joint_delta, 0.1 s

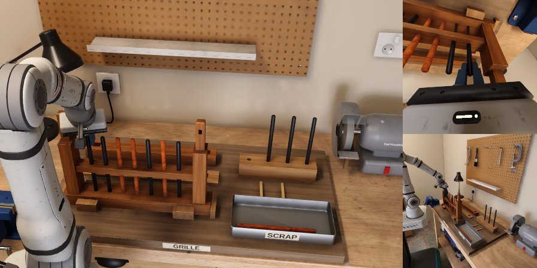R joints -18 -11 137 11 30 -21, 412 135 248, 37 21 -90, -51 86 0, 12. Torso joints 546. Camera -455 -477 1001, 77 26 -58, 32 -95 1

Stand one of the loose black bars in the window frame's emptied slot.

R502503500509501492510
